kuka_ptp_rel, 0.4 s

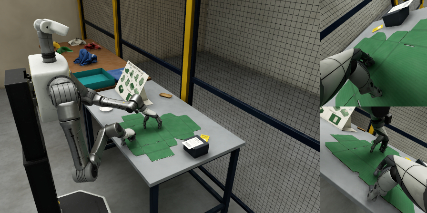R joints 1 20 -56 112 -14 -56 53, 434 -5 12, 8 23 -97, 95 27 14, 20, tips 15 24 122, 18 74 123, 7 47 81, -11 44 72. L joints 27 21 -44 88 19 -56 31, 647 82 18, -1 -7 -100, -92 38 -2, 85, tips 10 -1 134, 25 -102 135, 7 -101 135, -11 -103 131. Torso joints 822. Base. Camera -28 -1387 1063, 39 79 -48, 90 -44 2

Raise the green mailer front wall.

R: PTP_REL {A1 -0.77, A2 0.35, A3 -0.60, A4 -1.04, A5 -1.46, A6 1.91, A7 1.39}
R: GRIP(17.2)
R: SET_thumb({thumb_x -0.3, thumb_y -1.4, thumb_z 0.0})
L: PTP_REL {A1 0.04, A2 0.03, A3 0.03, A4 0.11, A5 0.05, A6 -0.13, A7 0.01}
L: GRIP(86.9)
SET_torso({t1 -1.0})
